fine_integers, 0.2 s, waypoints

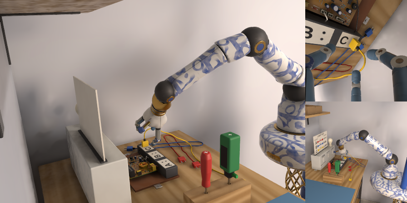R 606 -249 123, 0 -62 -78, 0 -78 62, 58, tips 0 -50 150, 26 15 147, -26 15 147. Base. Camera 1015 658 520, -42 -87 -26, -89 45 -6
60646,-24942,12322,24709,71,38,5752,0,-4987,14967,2594,1519,14652,-2624,1524,14674,0,0,0

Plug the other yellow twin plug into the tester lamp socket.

59436,-22216,13576,26130,148,-149,4489,0,-3045,14651,2597,1531,14646,-2630,1535,14668,-3,-3,3
